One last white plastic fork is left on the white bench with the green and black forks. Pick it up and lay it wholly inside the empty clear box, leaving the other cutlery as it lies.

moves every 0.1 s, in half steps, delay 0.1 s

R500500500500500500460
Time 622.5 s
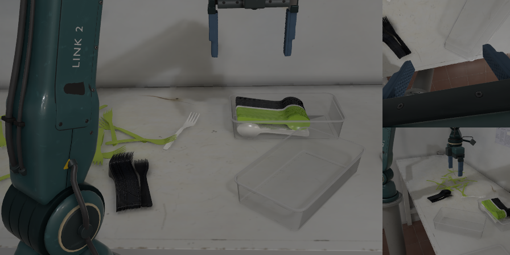C530 R523565426500600500600500496110

R490508511500502500460
R476520526500504500460
R457536545500510500460
R439552563500514500460
R429562574500518500467
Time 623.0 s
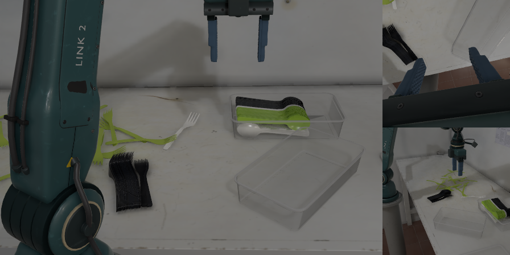C530 R514572436500600500599500489070

R424568578500522500500
R424572578502522501500
R428576576502522501500
R433578569502522501500
R438580565502522501500
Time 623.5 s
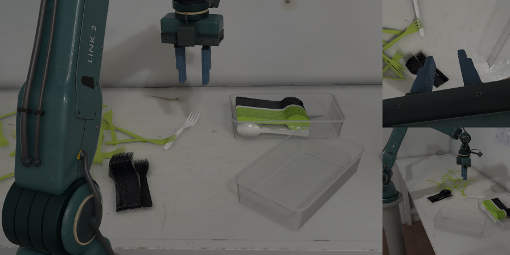C530 R495592456500600499595500469037

R448578554502518501500
R458576544502514501500
R473560531502510501500
R483546520500506500500
R490526511
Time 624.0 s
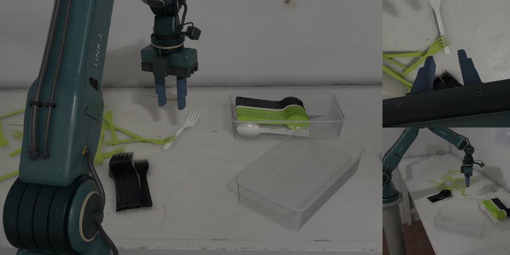C530 R485609467500600500591500458037

R496510504
hold
hold
R509520513
R518542531
R519560537
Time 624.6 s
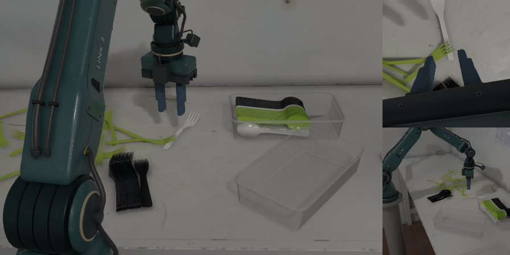C530 R486616471500600500591500458037

R517564533
R512556520
R507544508
R501530503
R500518500
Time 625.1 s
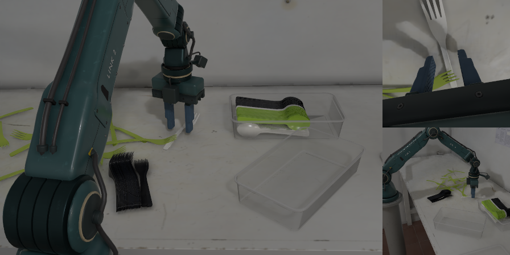C530 R489629475500600500591500458037

R500510500
hold
hold
hold
R500500500500500500463
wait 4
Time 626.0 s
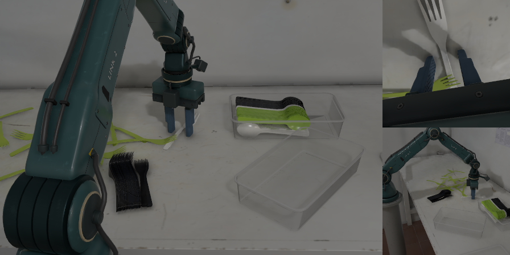C530 R489631475500600500591500458037

hold
hold
hold
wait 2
R520498497
R539492493
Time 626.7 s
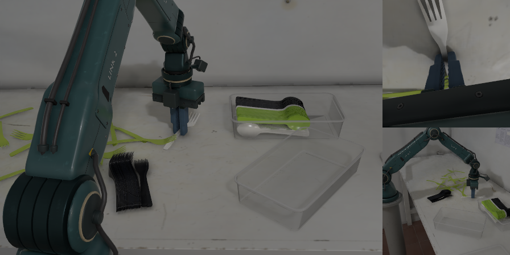C530 R489631475500600500591500458008

R542476492
R533458492
R522436493
R514420489500502500500
R523420476500506500500
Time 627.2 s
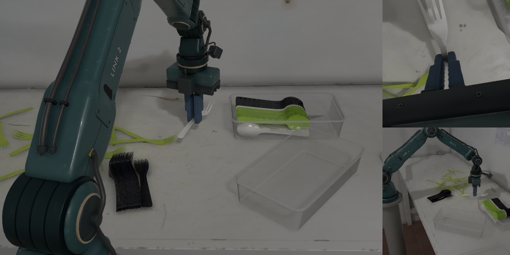C530 R498619473500600500591500458008

R541430458500510500500
R560452439500512500500
R575474423500514500500
R583488416498514499500
R584496415498516499500
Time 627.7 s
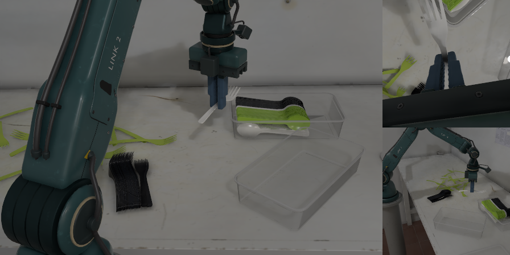C530 R513606458500600501586501448008

R585500411500516500500
R585502413500516500500
R585504415498514499500
R583506416498514499500
R572514424498512499500
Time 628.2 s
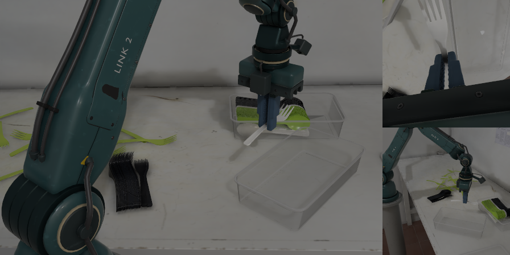C530 R538606432500600500576500435008

R558522439500508500500
R541524458
R526520475
R513512488
hold
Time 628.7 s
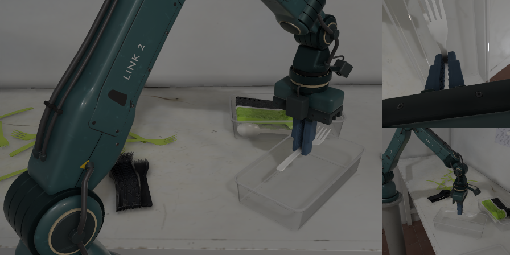C530 R548611421499600500574501433008

hold
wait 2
R500524500
R500550500
R500562500
R500560500
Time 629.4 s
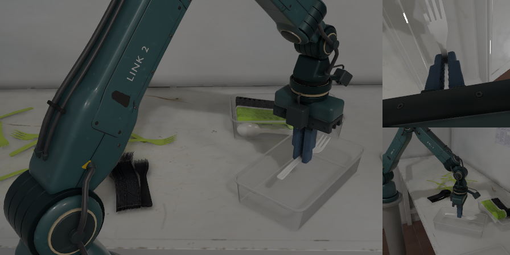C530 R548618421499600500574501433008

R500550500
R500538500
R500526500
R500518500
hold
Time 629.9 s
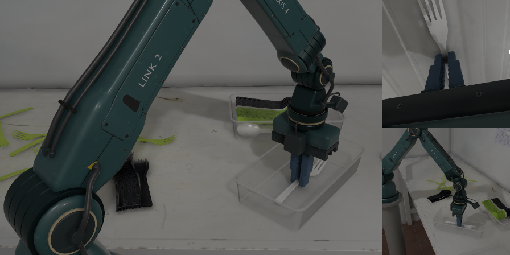C530 R548629421499600500574501433008

hold
hold
R500500500500500500540
R500500500500500500540
R500500500500500500540
R500500500500500500540
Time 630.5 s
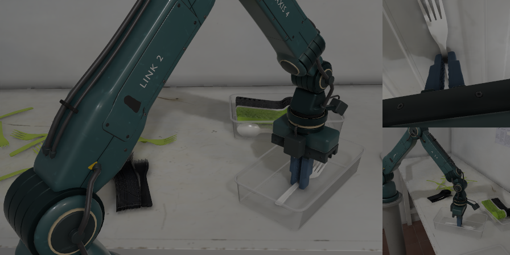C530 R548630421500600500574501433020

R500500500500500500530
hold
hold
hold
R500486500
R500462500
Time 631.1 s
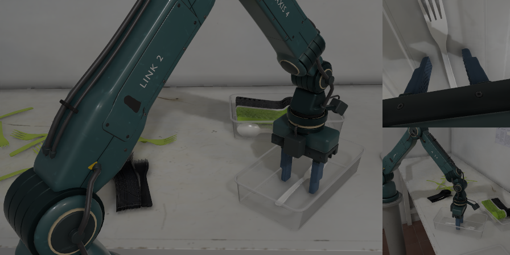C530 R548630421500600500574501433050

R500432500
R500408500
R500400500
R498404499
R500422500
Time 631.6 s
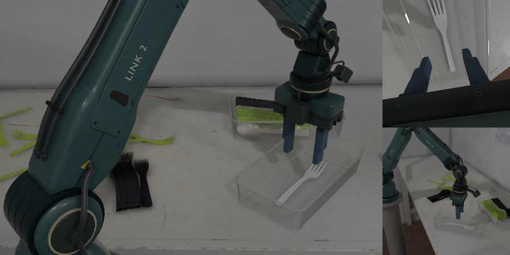C530 R548608421500600500574500433050

R500444500
R500468500
hold
hold
R500500500
